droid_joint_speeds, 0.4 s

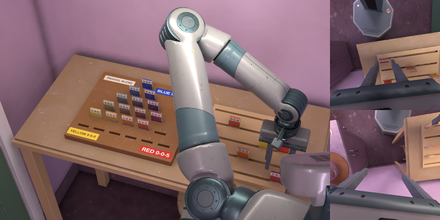R joints 103 11 -85 70 -81 102 -120, 681 -22 241, 0 0 -100, 0 100 0, 128. L joints -52 137 51 140 100 -63 101, 409 219 105, 0 1 -100, -29 96 1, 46. Torso joints 635. Base. Camera -500 -86 1316, 54 43 -72, 59 -81 -3

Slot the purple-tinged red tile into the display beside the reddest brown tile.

[0.00, 0.00, 0.00, 0.00, 0.00, 0.00, 0.00, 0.00, -0.01, 0.01, 0.01, 0.00, 0.00, 0.00, 0.00, 0.64, -0.001, 0.000, 0.000, 0.000]
